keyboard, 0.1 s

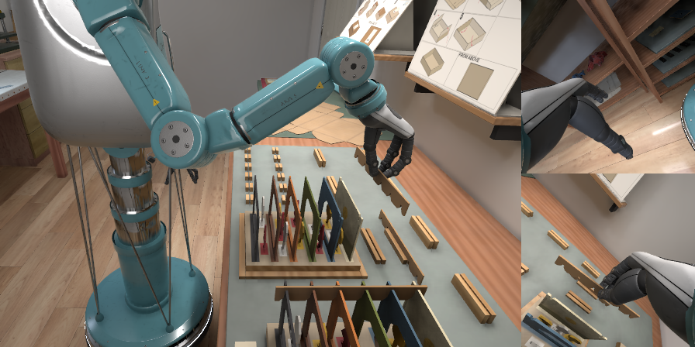R 238 286 546, 1 100 0, 100 -1 9, 1, tips 15 39 125, 21 53 126, 4 55 125. L -298 736 1213, -1 100 0, -97 -1 -23, 96, tips 15 12 123, 21 -106 124, 4 -106 125. Base. Camera 1317, 3 49 87, 100 -5 0

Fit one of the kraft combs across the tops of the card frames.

R> a5 r4 w2 q4 x1
